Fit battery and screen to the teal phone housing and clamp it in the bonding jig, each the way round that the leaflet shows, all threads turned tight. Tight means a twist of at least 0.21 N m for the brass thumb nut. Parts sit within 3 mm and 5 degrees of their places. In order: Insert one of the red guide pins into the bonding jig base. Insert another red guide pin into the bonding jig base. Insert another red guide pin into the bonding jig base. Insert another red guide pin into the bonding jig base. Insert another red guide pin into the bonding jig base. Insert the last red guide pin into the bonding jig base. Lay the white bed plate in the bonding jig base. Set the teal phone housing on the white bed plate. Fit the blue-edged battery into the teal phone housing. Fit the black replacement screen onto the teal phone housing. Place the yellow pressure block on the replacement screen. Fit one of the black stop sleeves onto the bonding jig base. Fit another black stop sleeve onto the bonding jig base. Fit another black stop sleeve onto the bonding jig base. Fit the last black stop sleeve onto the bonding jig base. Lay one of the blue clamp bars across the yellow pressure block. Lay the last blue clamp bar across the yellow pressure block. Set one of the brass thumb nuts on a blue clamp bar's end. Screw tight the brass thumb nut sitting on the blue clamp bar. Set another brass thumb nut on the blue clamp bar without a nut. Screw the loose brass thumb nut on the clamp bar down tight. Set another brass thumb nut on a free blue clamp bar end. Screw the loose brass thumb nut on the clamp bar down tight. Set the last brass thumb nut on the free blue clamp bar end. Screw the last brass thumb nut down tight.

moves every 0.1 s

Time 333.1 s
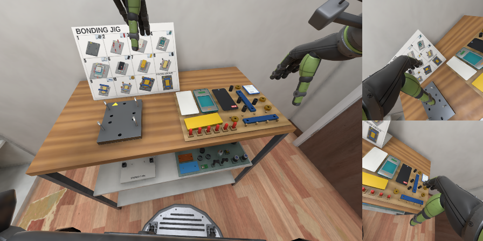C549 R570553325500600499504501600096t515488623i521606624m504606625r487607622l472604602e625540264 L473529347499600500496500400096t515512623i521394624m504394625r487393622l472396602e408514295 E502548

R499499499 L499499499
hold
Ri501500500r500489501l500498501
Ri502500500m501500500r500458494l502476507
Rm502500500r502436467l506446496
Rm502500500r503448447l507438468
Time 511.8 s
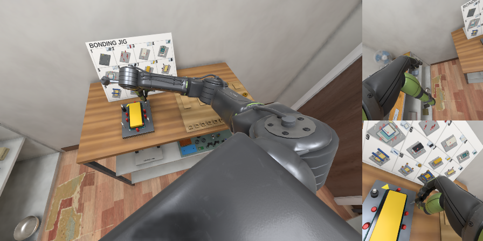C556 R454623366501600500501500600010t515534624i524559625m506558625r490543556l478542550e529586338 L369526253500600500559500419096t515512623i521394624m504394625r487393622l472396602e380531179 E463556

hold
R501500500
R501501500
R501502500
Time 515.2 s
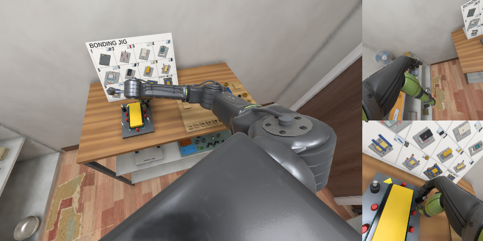C556 R454635366501600500501500600028t515525624i524568625m507568625r490541563l478539557e530590335 L369526253500600500559500419096t515512623i521394624m504394625r487393622l472396602e380531179 E463556

Rr500500502l501499504
Rr500500502
R502498500t500501500
R502489500r500500502
R502479500r500499501
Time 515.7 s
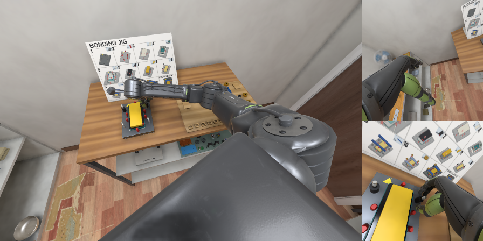C556 R454634366501600500501500600027t515526624i524568625m507568625r490541565l479539559e530590336 L369526253500600500559500419096t515512623i521394624m504394625r487393622l472396602e380531179 E463556

R511473502
R525473504500499500500
R539481506
R549491508e546492505
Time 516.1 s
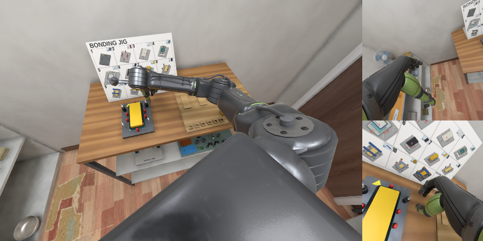C556 R463623368501600501500499600027t515526624i524568625m507568625r490540566l479539559e539586339 L369526253500600500559500419096t515512623i521394624m504394625r487393622l472396602e380531179 E463556

R553498509e551490502
R553500509500499500500
R553501508
R553502508
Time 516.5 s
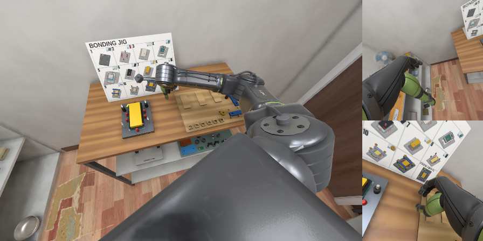C557 R483623371501600501499499600027t515526624i524568625m507568625r490540566l479539559e561582337 L369526253500600500559500419096t515512623i521394624m504394625r487393622l472396602e379531179 E463556

R552501508
R552501508
R553501508500499500500
R553501509
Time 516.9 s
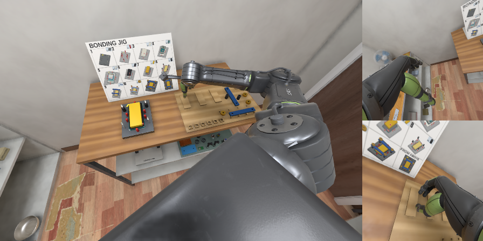C556 R508624375501600501498499600027t515526624i524568625m507568625r490540566l479539559e583574331 L369526253500600500559500419096t515512623i521394624m504394625r487393622l472396602e379531179 E463556

R553502508
R552501508
R552501508500499500500
R552501508
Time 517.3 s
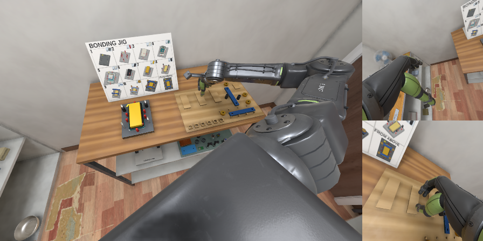C556 R530625379501600501497499600027t515526624i524568625m507568625r490540566l479539559e598558322 L369526253499600499559500419096t515512623i521394624m504394625r487393622l472396602e379531179 E463556

R553502508
R552502508
R550503507500499500500e510473483
R547505507
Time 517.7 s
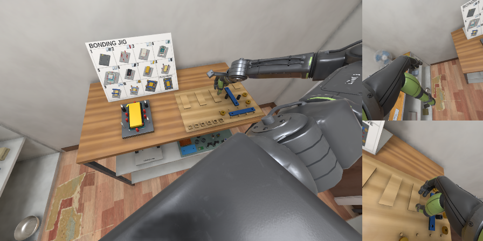C556 R550626382501600500497500600027t515526624i524568625m507568625r490540566l479539559e605543313 L369526253499600499559500419096t515512623i521394624m504394625r487393622l472396602e379531179 E463556

R540507506
R532508505
R519510503
R508511501
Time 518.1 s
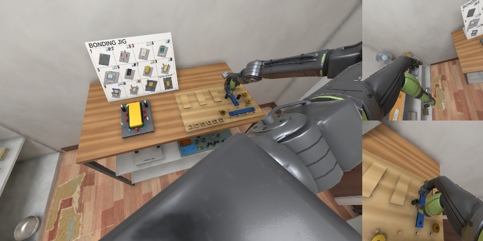C556 R567629384501600500496500600027t515526624i524568625m507568625r490540566l479539559e606538311 L369526253499600500559500419096t515512623i521394624m504394625r487393622l472396602e379531179 E463556

R502508500
hold
hold
hold
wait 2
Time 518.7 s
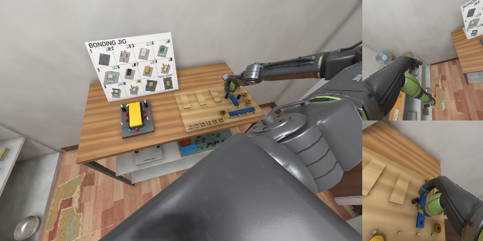C556 R567632385501600500496500600027t515526624i524568625m507568625r490540566l479539559e606539311 L369526253499600499559500419096t515512623i521394624m504394625r487393622l472396602e379531179 E463556

R498499499
hold
hold
hold
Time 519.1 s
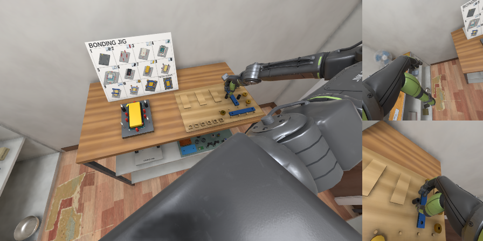C556 R567632384501600500496500600027t515526624i524568625m507568625r490540566l479539559e606539311 L369526253499600499559500419096t515512623i521394624m504394625r487393622l472396602e379531179 E463556

R500504499
R500510499
R500512499
R500510500
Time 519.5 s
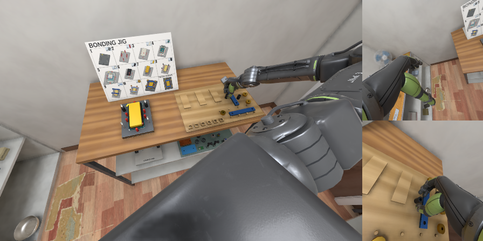C556 R567636384501600500496500600027t515526624i524568625m507568625r490540566l479539559e605541312 L369526253499600499559500419096t515512623i521394624m504394625r487393622l472396602e379531179 E463556

R500505500
hold
hold
Rt500505500i499495500m500495500
hold
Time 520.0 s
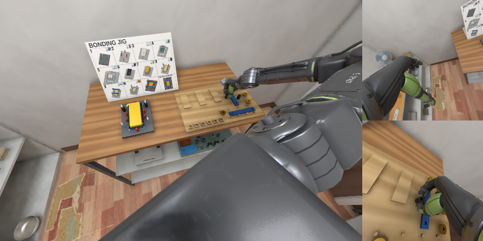C556 R567637384501600500496500600026t515527625i524567625m507567625r490540566l479539559e605542313 L369526253499600499559500419096t515512623i521394624m504394625r487393622l472396602e379531179 E463556

Rt500505500m500495500
Rt500505500i500495500m500495500
Rt500504500i500496500m500495500
Rt500505500i500495500m500495500
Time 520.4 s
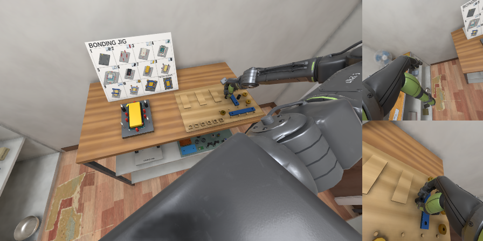C556 R567637384501600500496500600013t515533625i524561625m507561626r490540566l479539559e605542313 L369526253499600499559500419096t515512623i521394624m504394625r487393622l472396602e379531179 E463556

Rt500500499i500495500m500500499
Rt500503499i500499500m500499499
Rt501508498i500498499m499496499r500500499l500501499
Rt501514496i499497498m499494498r500500497l500500498
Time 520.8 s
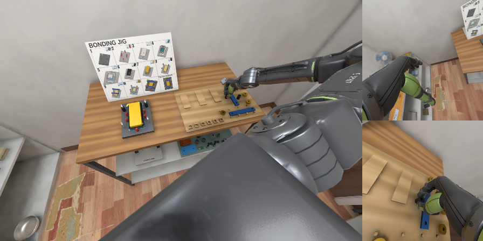C556 R567637384501600500496500600011t515534624i524560626m506560626r490540565l479539559e605542313 L369526253499600499559500419096t515512623i521394624m504394625r487393622l472396602e379531179 E463556

R500497499t501512497i499496498l501500497
R499488499i499495499r500500497l501500497
R496479498i499494499m500494498r500500497
R482477492500498500500i499494498r500500497l500500497
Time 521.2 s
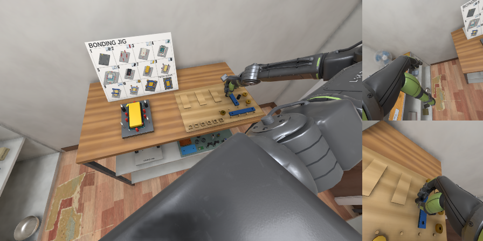C557 R566632384501600500496500600010t515535624i524560626m506560625r490540562l479539556e606540311 L369526253499600499559500419096t515512623i521394624m504394625r487393622l472396602e379531179 E463556

R466480486500495500500r500500497l500500498
R456485482500493500500t501511497r500500497l500500498
R451489480500492500500t501512496m500494497r500501497l500501498
R449492480500492500500
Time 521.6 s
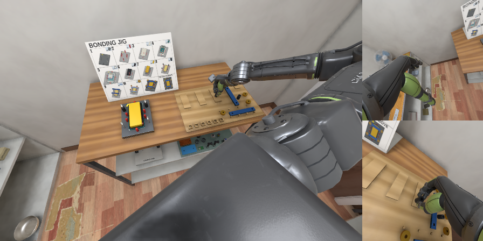C556 R549626377501600501487500599010t515534625i524559625m506559626r490540559l479539553e605541313 L369526253499600499559500419096t515512623i521394624m504394625r487393622l472396602e379531180 E463556

R449493480500492500500t501514495i499494498m500493497
R449494480499492500500t501514495r499501499l500501499
R450494479499492500500
R450493479500491500500m500492497l500501499
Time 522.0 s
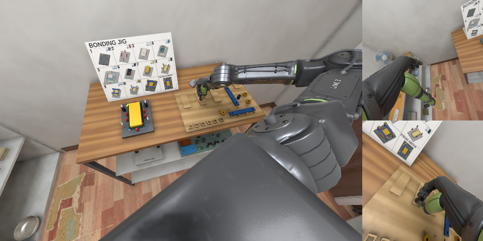C556 R524623368501600500474500596009t515535624i524559625m506560626r490541557l478541552e601553319 L369526253499600499559500419096t515512623i521394624m504394625r487393622l472396602e379531179 E463556

R450493480500491500500r500501499l500501499e477532520
R449494480500492500500
R449494480500492501500
R450494479500492500500i498493498r500502499
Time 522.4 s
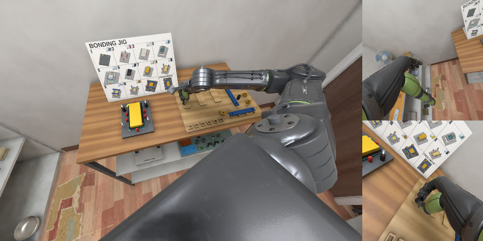C556 R505622360501600500463500593009t515535624i524559625m506560626r490542556l478542551e589568328 L369526253499600499559500419096t515512623i521394624m504394625r487393622l472396602e379531179 E463556

R450493479500492500500
R450494479500491500500
R451494480500491500500
R451493479500492500500e451518513
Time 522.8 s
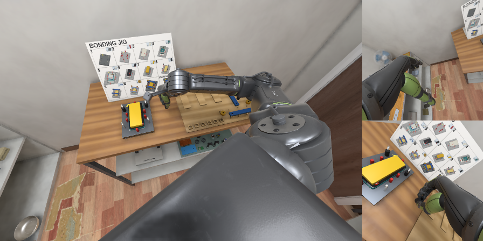C556 R480619351501600500450501587010t515535624i523559625m506559626r490543556l478542551e570581335 L369526253499600499559500419096t515512623i521394624m504394625r487393622l472396602e379531179 E463556

R450493479500492501500e449513511
R450493480501492501500e449510508
R451494480500492500500
R451494479500492500500
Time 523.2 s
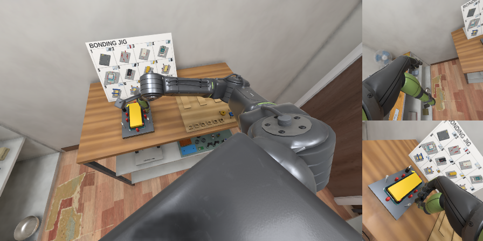C556 R458617342501600500440501580010t515535624i523559625m506559626r490543556l478542551e548586339 L369526253499600499559500419096t515512623i521394624m504394625r487393622l472396602e379531179 E463556

R451495479500492501500
R453496481500492501500
R456498482500492501500
R463501484500494501500e465498494
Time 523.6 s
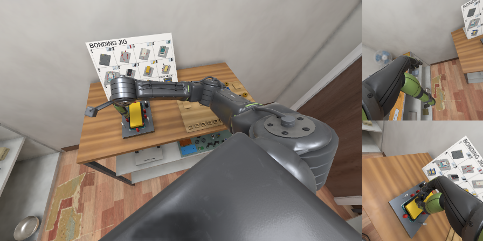C556 R440616335501600501432500573010t515535624i523559625m506559626r490543556l478542551e527587337 L369526253500600499559500419096t515512623i521394624m504394625r487393622l472396602e380531179 E463556

R472505488500496501500
R485509494
R496511497
R501508499t500513496
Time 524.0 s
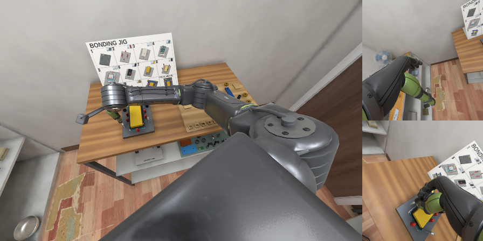C556 R431620332501600501430500571010t515535624i523559625m506559626r490543556l478542551e521588335 L369527253500600500559500419096t515512623i521394624m504394625r487393622l472396602e380531179 E463556

hold
hold
hold
hold
